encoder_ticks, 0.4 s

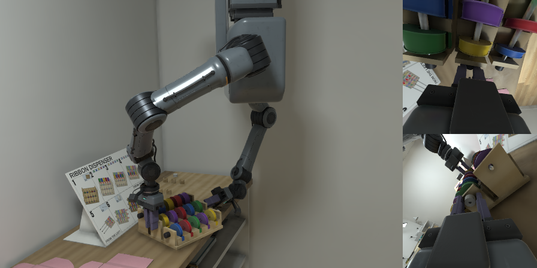R joints -33 24 -27 73 -16 57 28, 175 -124 67, 72 70 0, 54 -56 -63, 31. L joints 66 14 -118 85 -54 -20 24, 372 68 69, 0 0 -100, -70 72 -1, 19. Torso joints 762. Base. Camera 205 1434 677, -2 -98 -20, -100 2 -3
1670,2319,1742,2879,1864,2691,2370,31,2803,2212,709,3012,1433,1820,2320,19,762,0,0,2048

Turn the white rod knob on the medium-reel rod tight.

1674,2332,1710,2883,1920,2694,2250,15,2802,2212,708,3011,1433,1821,2318,0,762,0,0,2048
